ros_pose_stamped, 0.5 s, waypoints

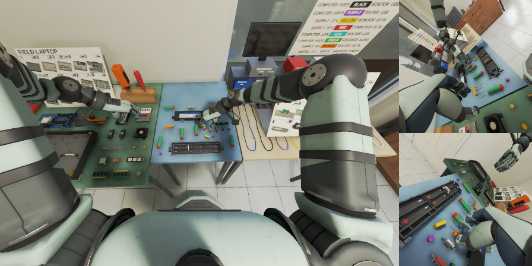R 504 -46 61, 0 1 -100, -1 100 1, 12, tips 13 27 105, 20 52 105, 6 52 105, -8 34 55. L 446 274 179, 0 0 -100, -34 94 0, 30, tips 12 -18 104, 18 -61 105, 3 -61 105, -10 -61 102. Base. Head 0 58. Camera 124 0 607, 53 0 -85, 0 -100 0
right_pose: {position: {x: 0.5043, y: -0.0459, z: 0.0609}, orientation: {x: 0.005, y: -1.000, z: -0.007, w: 0.001}}
right_gripper: {position: 0.0119}
right_thumb: {thumb_x: 0.0125, thumb_y: 0.0271, thumb_z: 0.1048}
right_index: {index_x: 0.0197, index_y: 0.0516, index_z: 0.1053}
right_middle: {middle_x: 0.0056, middle_y: 0.0515, middle_z: 0.1050}
right_ring: {ring_x: -0.0082, ring_y: 0.0338, ring_z: 0.0554}
left_pose: {position: {x: 0.4456, y: 0.2740, z: 0.1790}, orientation: {x: -0.175, y: 0.985, z: -0.002, w: 0.001}}
left_gripper: {position: 0.0301}
left_thumb: {thumb_x: 0.0120, thumb_y: -0.0180, thumb_z: 0.1043}
left_index: {index_x: 0.0181, index_y: -0.0605, index_z: 0.1053}
left_middle: {middle_x: 0.0035, middle_y: -0.0608, middle_z: 0.1050}
left_ring: {ring_x: -0.0105, ring_y: -0.0613, ring_z: 0.1022}
base: {forward: 0.0000, left: 0.0000, turn_left: 0.000}
head: {pan: -0.001, tilt: 1.014}

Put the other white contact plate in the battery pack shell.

right_pose: {position: {x: 0.5156, y: -0.0563, z: 0.0470}, orientation: {x: 0.015, y: -1.000, z: -0.002, w: -0.001}}
right_thumb: {thumb_x: 0.0124, thumb_y: 0.0271, thumb_z: 0.1048}
right_index: {index_x: 0.0196, index_y: 0.0520, index_z: 0.1051}
right_middle: {middle_x: 0.0056, middle_y: 0.0510, middle_z: 0.1049}
right_ring: {ring_x: -0.0082, ring_y: 0.0338, ring_z: 0.0555}
left_pose: {position: {x: 0.4454, y: 0.2742, z: 0.1791}, orientation: {x: -0.175, y: 0.985, z: -0.002, w: 0.002}}
left_gripper: {position: 0.0308}
left_thumb: {thumb_x: 0.0121, thumb_y: -0.0178, thumb_z: 0.1043}
left_ring: {ring_x: -0.0105, ring_y: -0.0611, ring_z: 0.1022}
